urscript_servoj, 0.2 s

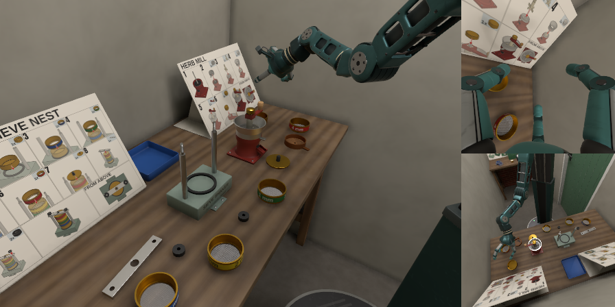R joints -2 31 65 35 -63 40, 730 67 229, 85 -5 -53, 21 -88 42, 106, tips 0 -61 152, 53 31 153, -53 31 153. Torso joints 808. Base. Camera -283 537 577, 79 -26 -55, -28 -96 3
servoj([-0.0336, 0.5434, 1.1316, 0.6108, -1.0970, 0.7022])
rq_move(73)
set_thumb([0.000, -0.061, 0.152])
set_index([0.053, 0.031, 0.153])
set_middle([-0.053, 0.031, 0.153])
set_torso([0.808])
set_base([0.000, 0.000, 0.0000])

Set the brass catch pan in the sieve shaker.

servoj([-0.0324, 0.5396, 1.1592, 0.6053, -1.1163, 0.7151])
rq_move(71)
set_thumb([0.000, -0.062, 0.153])
set_index([0.054, 0.031, 0.153])
set_middle([-0.054, 0.031, 0.153])
set_torso([0.787])
set_base([0.000, 0.000, -0.0005])
